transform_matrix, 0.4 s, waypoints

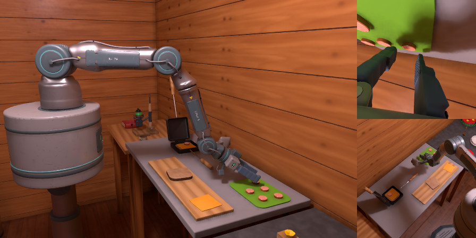R 800 -111 40, 83 -12 -55, 17 98 4, 46. Base. Camera 250 -1153 568, 20 95 -24, 98 -21 0
matrix: -0.538 0.170 0.826 0.800 0.126 0.985 -0.120 -0.111 -0.833 0.040 -0.551 0.040; gripper: 0.046
base: 0.000 0.000 0.000

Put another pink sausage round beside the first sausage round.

matrix: -0.541 0.170 0.823 0.807 0.133 0.984 -0.115 -0.114 -0.830 0.047 -0.556 0.025
